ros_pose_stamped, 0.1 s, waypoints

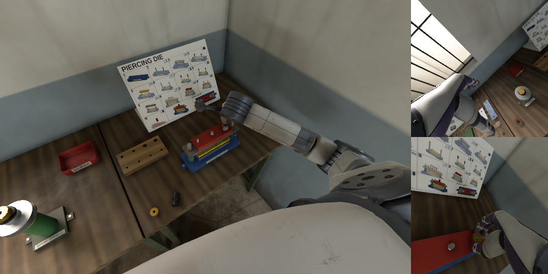R 501 -286 987, 3 1 -100, 85 -52 2, 20, tips 15 30 124, 24 64 125, 6 65 125, -10 42 56, -22 42 51. L 358 515 1380, 0 0 -100, -100 0 0, 96, tips 15 12 123, 21 -106 124, 4 -106 125, -13 -107 122, -28 -104 102. Base. Head -24 53. Camera 118 -29 1514, 55 -24 -80, -41 -91 0
right_pose: {position: {x: 0.5013, y: -0.2863, z: 0.9865}, orientation: {x: 0.872, y: 0.490, z: 0.013, w: 0.003}}
right_gripper: {position: 0.0199}
right_thumb: {thumb_x: 0.0154, thumb_y: 0.0296, thumb_z: 0.1242}
right_index: {index_x: 0.0236, index_y: 0.0642, index_z: 0.1248}
right_middle: {middle_x: 0.0061, middle_y: 0.0646, middle_z: 0.1253}
right_ring: {ring_x: -0.0098, ring_y: 0.0420, ring_z: 0.0561}
right_little: {little_x: -0.0220, little_y: 0.0420, little_z: 0.0509}
left_pose: {position: {x: 0.3578, y: 0.5151, z: 1.3795}, orientation: {x: 0.707, y: -0.707, z: 0.000, w: 0.000}}
left_gripper: {position: 0.0960}
left_thumb: {thumb_x: 0.0150, thumb_y: 0.0120, thumb_z: 0.1231}
left_index: {index_x: 0.0211, index_y: -0.1057, index_z: 0.1242}
left_middle: {middle_x: 0.0040, middle_y: -0.1062, middle_z: 0.1253}
left_ring: {ring_x: -0.0125, ring_y: -0.1069, ring_z: 0.1215}
left_little: {little_x: -0.0281, little_y: -0.1044, little_z: 0.1022}
base: {forward: 0.0000, left: 0.0000, turn_left: 0.000}
head: {pan: -0.420, tilt: 0.929}

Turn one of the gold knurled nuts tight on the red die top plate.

right_pose: {position: {x: 0.5016, y: -0.2878, z: 0.9872}, orientation: {x: 0.852, y: 0.523, z: 0.013, w: 0.003}}
right_gripper: {position: 0.0178}
right_thumb: {thumb_x: 0.0154, thumb_y: 0.0295, thumb_z: 0.1243}
right_index: {index_x: 0.0236, index_y: 0.0647, index_z: 0.1248}
right_middle: {middle_x: 0.0061, middle_y: 0.0651, middle_z: 0.1253}
right_ring: {ring_x: -0.0098, ring_y: 0.0415, ring_z: 0.0571}
right_little: {little_x: -0.0209, little_y: 0.0403, little_z: 0.0524}
left_pose: {position: {x: 0.3573, y: 0.5145, z: 1.3801}, orientation: {x: 0.707, y: -0.707, z: 0.000, w: 0.000}}
base: {forward: 0.0001, left: -0.0004, turn_left: 0.000}
